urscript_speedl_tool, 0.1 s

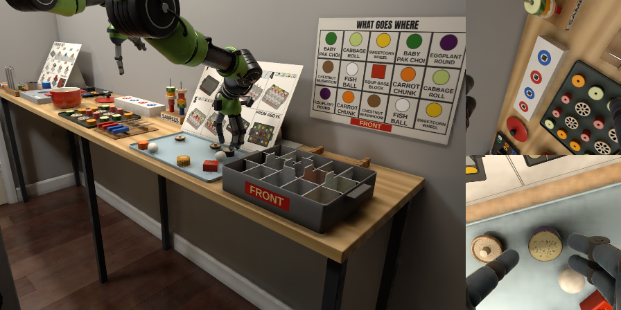R -10 323 993, 0 100 0, 59 0 -81, 47, tips 0 -33 146, 12 32 147, -12 31 147. L -389 117 1383, 17 84 51, -36 54 -76, 126, tips 0 75 145, 12 -74 147, -12 -74 147. Base. Camera 369, 0 35 94, 100 -1 0

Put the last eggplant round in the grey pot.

speedl(in_tool([0.001, -0.007, 0.023, 0.00, 0.00, 0.00]), a=5) # right
rq_move(179) # right
set_thumb([0.000, 0.010, 0.000]) # right
set_index([0.000, 0.000, 0.000]) # right
set_middle([0.000, -0.010, 0.000]) # right
speedl(in_tool([0.000, 0.000, 0.000, 0.00, 0.00, 0.00]), a=5) # left
rq_move(0) # left
set_thumb([0.000, 0.000, 0.000]) # left
set_index([0.000, 0.000, 0.000]) # left
set_middle([0.000, 0.000, 0.000]) # left
set_base([0.000, 0.000, 0.00])
